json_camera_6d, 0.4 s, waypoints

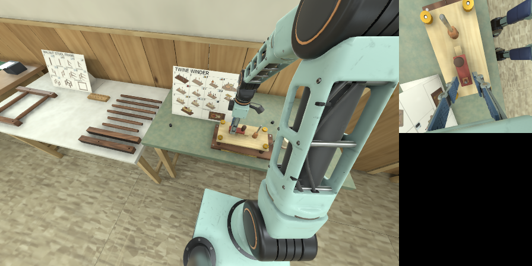R 181 -32 707, 0 57 82, -23 80 -55, 42. Base. Camera 692, 0 -57 -82
{"arm": {"position": [0.181, -0.032, 0.707], "rotation": [0.973, 0.187, -0.135, -0.231, 0.800, -0.554], "gripper": 0.042}, "base": [0.000, 0.000, 0.000]}

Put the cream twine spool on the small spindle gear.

{"arm": {"position": [0.199, -0.053, 0.673], "rotation": [0.947, 0.261, -0.186, -0.320, 0.780, -0.538], "gripper": 0.077}, "base": [0.000, 0.000, 0.000]}
